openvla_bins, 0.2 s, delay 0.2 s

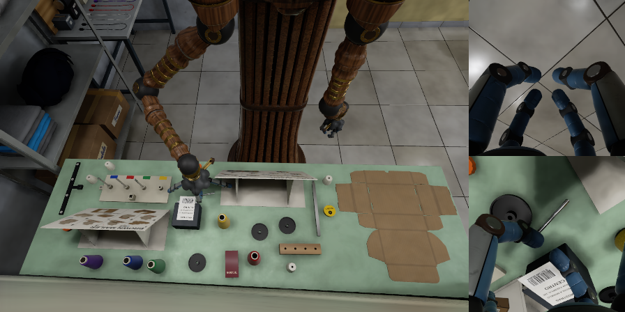R -163 162 1204, 5 46 89, 8 88 -46, 18, tips 0 -19 163, 143 0 161, 0 19 162, -146 0 157. L 686 -173 1803, 5 46 89, -100 -3 7, 30, tips 0 24 178, 25 0 179, 0 -25 179, -25 0 179. Base. Camera 1975, -5 -46 -89

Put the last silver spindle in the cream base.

129 133 138 128 128 128 24 128 128 128 128 128 128 128 128 128 128 128 128 128 128 128 128 128 128 39 128 128 128 128 128 128 128 128 128 128 128 128 128 128 128
